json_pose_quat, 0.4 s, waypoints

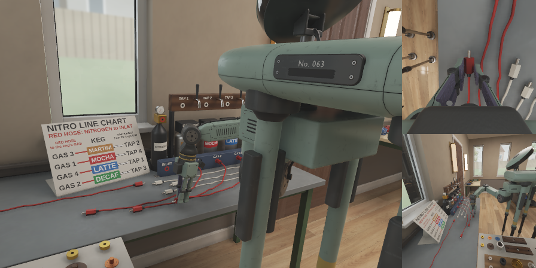R 586 59 782, -2 14 -99, 99 12 0, 19. Base. Camera -226 467 1271, 83 -49 -25, -50 -87 5
{"arm": {"position": [0.586, 0.059, 0.782], "rotation": [0.052, -0.661, -0.747, -0.046], "gripper": 0.019}, "base": [0.000, 0.000, 0.000]}

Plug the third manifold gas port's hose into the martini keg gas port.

{"arm": {"position": [0.639, 0.034, 0.864], "rotation": [0.042, -0.787, -0.613, -0.055], "gripper": 0.000}}
